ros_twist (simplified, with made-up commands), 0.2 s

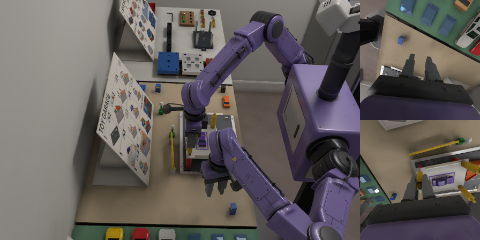R 472 63 142, 0 0 -100, 1 -100 0, 16. L 399 241 124, 0 0 -100, 96 28 0, 30. Base. Camera 549 908 1058, -3 -72 -69, -100 -1 6

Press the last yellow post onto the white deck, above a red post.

right_twist: {linear: {x: -0.003, y: 0.000, z: -0.005}, angular: {x: 0.02, y: -0.01, z: 0.01}}
right_gripper: {position: 0.000}
left_twist: {linear: {x: 0.000, y: 0.000, z: 0.000}, angular: {x: 0.00, y: 0.00, z: 0.00}}
left_gripper: {position: 0.030}
cmd_vel: {linear: {x: 0.000, y: 0.000}, angular: {z: 0.00}}
